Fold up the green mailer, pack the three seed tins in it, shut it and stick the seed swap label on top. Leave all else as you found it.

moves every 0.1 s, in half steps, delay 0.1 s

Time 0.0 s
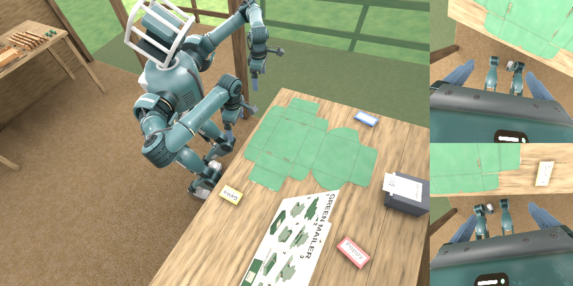C553 R493678393500600499462499407110e438633344 L523675459500600500463500407110e520633533

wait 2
R500502504504502502500
R497504512507504503500
R497504518513506506500
R497504527518508508500e501502498
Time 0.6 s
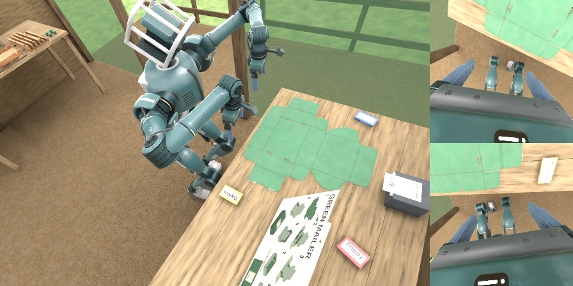C553 R493678395498600503461502408110e439634344 L523675459500600500463500407110e520633533

R496506533522512510500e500500500
R495504541528516512500e503506499
R496500549533520514500e503512497
R497496553536524518500e504512495
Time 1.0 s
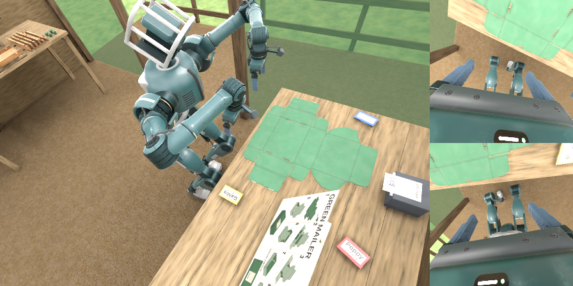C553 R492679403492597522451515414110e439635344 L523676459500600500463500407110e520633533

R499492558541528522500e504514495
R504482561544532525500e506514496
R511474561546536529500e506516496
R519464563549540532500e506516496
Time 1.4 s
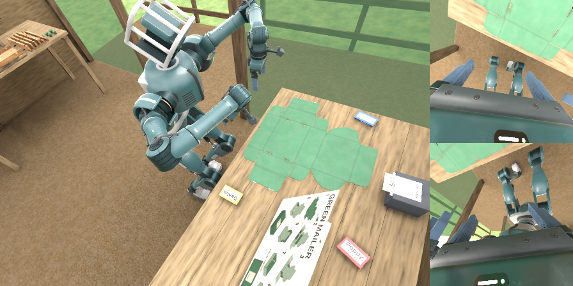C553 R493677415485584553430528435110e440637343 L523675459500600500463500407110e520633533

R527456558553544538500e504518495
R540448548555548543500e504520495
R554442536556550548500e504520495
R568438525556552552500e506520496
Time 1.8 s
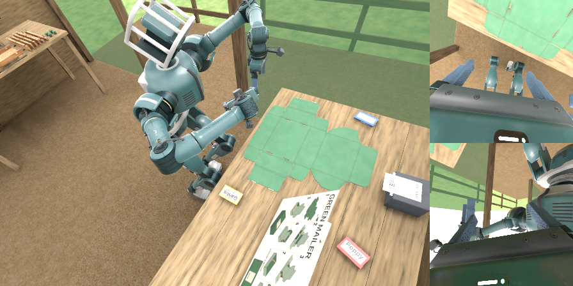C553 R500667427489552585406522474110e442641342 L523676459500600500463500407110e520633533

R583438510558556558500e506522496
R598444490560556563500e506522496
R610452471560556567500e506524496
R620462454561558570500e507520499
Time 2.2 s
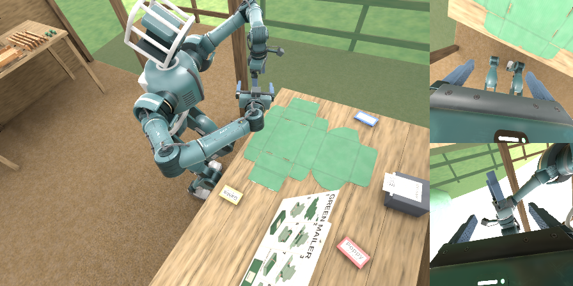C553 R519654428514511598404479517110e443645342 L523675459500600500463500407110e520633533

R628476440562558573500e509522500
R632492431561558575500e514516504
R632510426560558578500e518510508
R626528430557558579500e525506513
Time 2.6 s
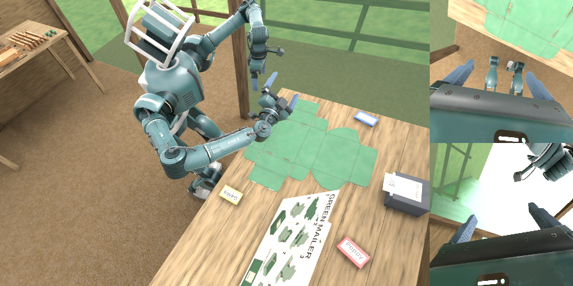C553 R547651414557488581444422528110e446649342 L523676459500600500463500407110e520633533

R610542443552554577500e530502517
R590552463546548574500e534500521
R570558478539544571500
R550564491533538569500e534492528
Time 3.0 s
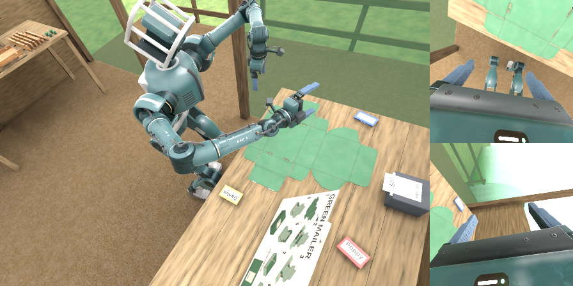C553 R569660403586505551504400504110e452649346 L523675459500600500463501407110e520633533

R531568498528536567500e534496528
R515576500522532566500e535494530
R503584499517530566500e530492531
R488590497513526565500e527498527
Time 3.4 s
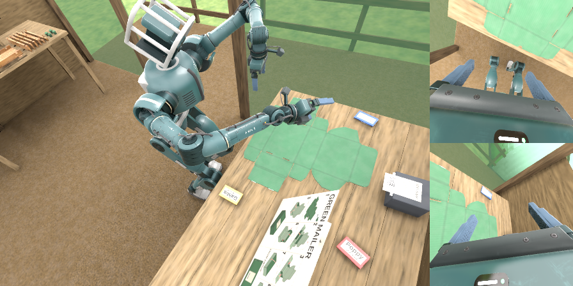C553 R575676402585541532549416478110e460647352 L523676459500600500463500407110e520633533

R474590495512522564500e526496526
R464586493508516562500e524498526
R459574493506510557500e521502522
R460562496507504549500e518506519
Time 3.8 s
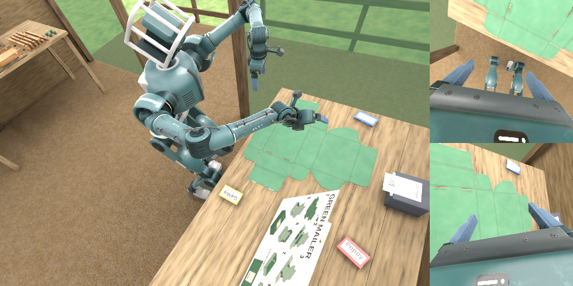C553 R569695401562574525577448462110e465647358 L523675459500600500463500407110e520633533

R460550496510500543500e513508514
R462540497510498537500e512508512
R467530501511496531500e512502514
R471522503510496526500e510504511
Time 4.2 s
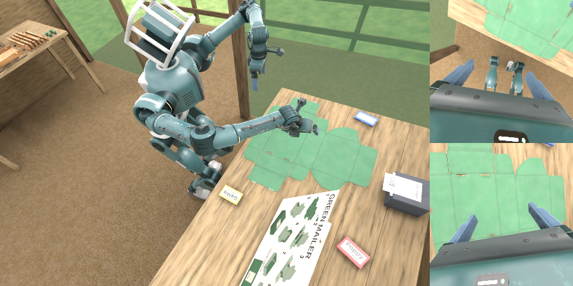C553 R560705400537588531588477459110e469649361 L523675459500600500463500407110e520633533

R474514504510494522500e509508508
R479510504510494517500e508506508
R483508504509496515500e506506507
R488504503507496509500e505504504
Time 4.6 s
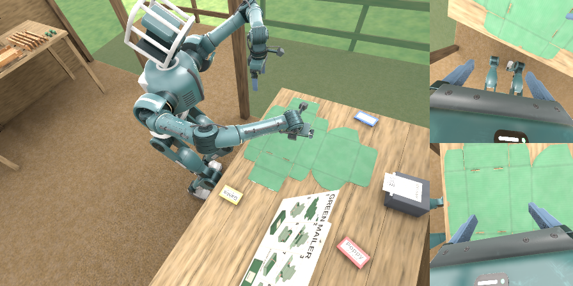C553 R555708401522590539592494462110e470650363 L523676459500600500463500407110e520633533

R490504502506498507500e503500503
R495502502
R499500502501498503500
R500500500
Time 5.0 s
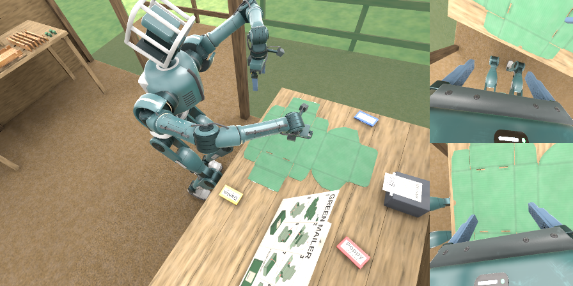C553 R553709401517589542593500463110e471650364 L523676459500600500463500407110e520633533

R500500500500500500500
hold
hold
L498500499
L493502495498498504500
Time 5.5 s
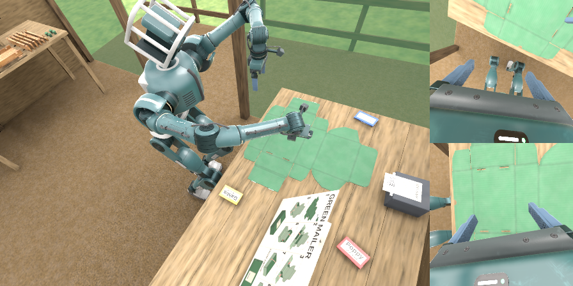C553 R553709401517589542593500463110e471650364 L523675459500600500463500407110e520633533

L485506489494494508500
L476508481490490513500e500500500
L465508474488486519500e500498500
L455506468487482525500e501500498
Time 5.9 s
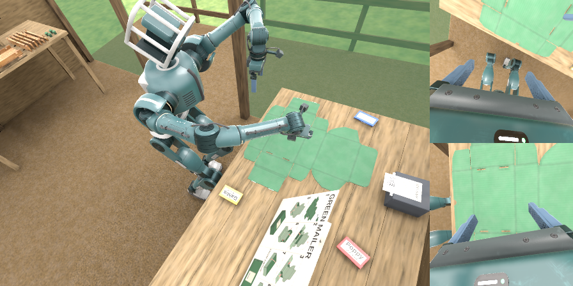C553 R553709401517589542593500463110e471650364 L520677456495600496467495406110e521633533

L449506463485478530500e502504494
L441502455484474537500e503506497
L434496452484468543500e503506497
L432490446485460550500e503506499
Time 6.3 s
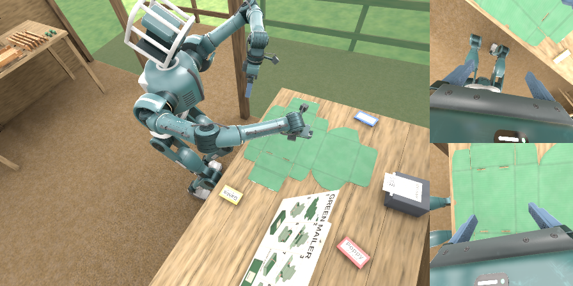C553 R553709401517589542593500463110e471650364 L509678448475595483486479403110e521634532

L431480442489454556500e503506499
L433468438492450564500e505510498
L440458433496444570500e505512498
L453452432502438577500e505512498
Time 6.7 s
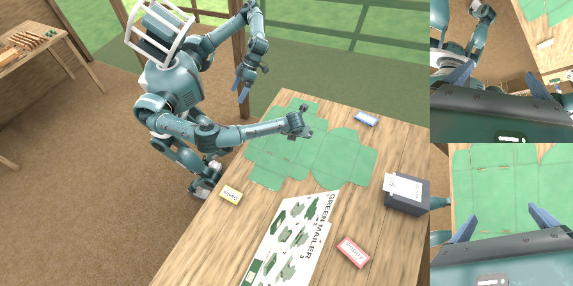C553 R553709401517589542593500463110e471650364 L494674436448577463528474408110e522635531

L468448427507434584500e504510500
L489444425511430590500e505510498
L511450429518428595500e504512500
L536462431524426602500e505514498
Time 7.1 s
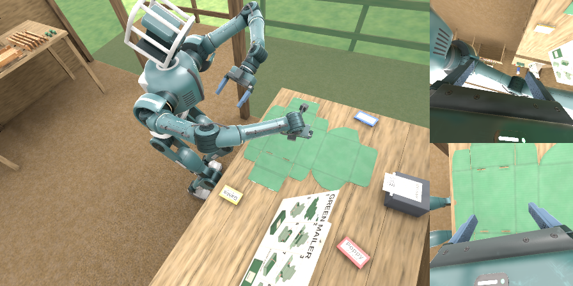C553 R553709401517589542593500463110e471650364 L486663420436543436574511434110e523637530

L558480436531424605500e505514498
L577500444535424606500e506514496
L586522452533424601500e506512492
L586534457529428580500
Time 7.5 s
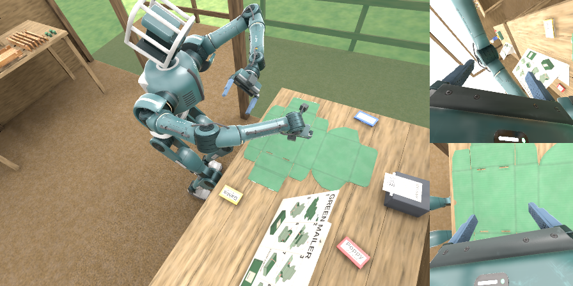C553 R553709401517589542593500463110e471650364 L498658406458517411561578486110e524639529

L578538462523436552500
L569540467524440534500e508508466
L558550477527446527500e507508464
L547564492534450523500e505506463
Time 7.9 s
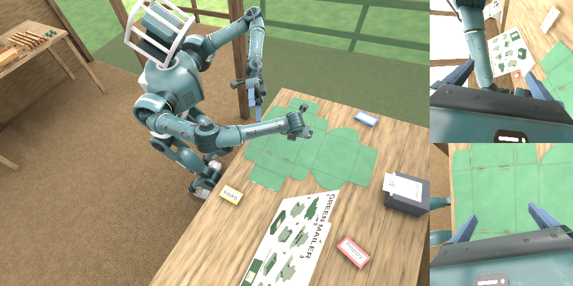C553 R553709401517589542593500463110e471650364 L515665397496524403517596523110e525640524

L536570507537452520500e503504462
L524574521541458520500e502504464
L510578533546462520500e502504464
L496578544549466519500e501504463
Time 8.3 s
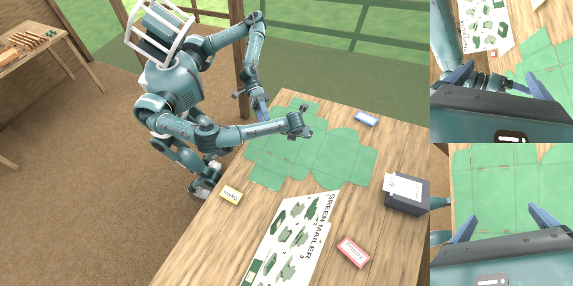C553 R553709401517589542593500463110e471650364 L523680398522550417488586549110e526641516

L486570553549470517500e500504465
L479562559548476514500e498502469
L472556564548480514500e496500468
L471548572549478517500e498500475
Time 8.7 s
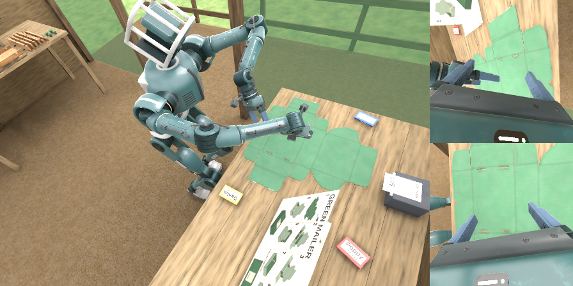C553 R553709401517589542593500463110e471650364 L520696408529579446465561571110e526642509

L480540581542468523500e497494488
L492532579532458527500e496486505
L501524572521452527500e495480517
L506516561514450523500e494478524
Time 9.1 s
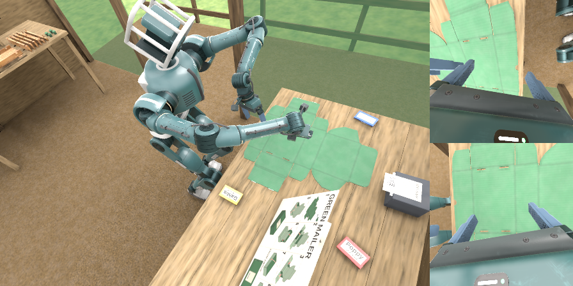C553 R553709401517589542593500463110e471650364 L516705425523595479440530574110e525641507

L506510551509454519500e495480522
L503506543508460517500e495482522
L500504535507466514500e495486515
L502502525506474511500e497492512
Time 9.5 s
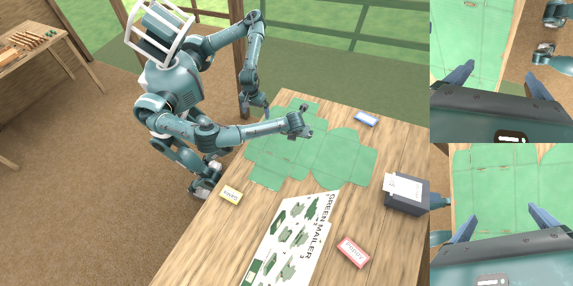C553 R553709401517589542593500463110e471650364 L517708436511599493415513551110e524637512

L501502518503482508500e497492507
L500500511503488503500
hold
hold
